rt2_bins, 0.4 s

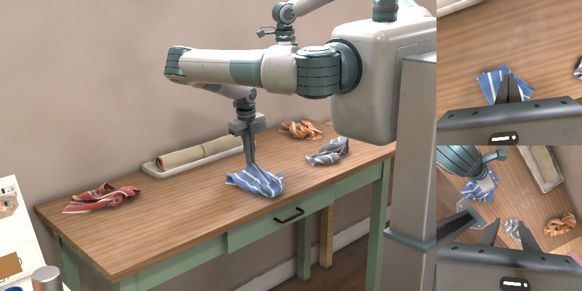R 554 -160 1168, -1 0 -100, 71 -71 0, 51. L 566 5 922, 0 -8 -100, -18 -98 8, 2. Base. Camera -717 1181 1622, 73 -59 -34, -64 -77 -4

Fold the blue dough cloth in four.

0 128 128 128 128 128 128 153 134 154 155 112 128 128 251 128 128 128
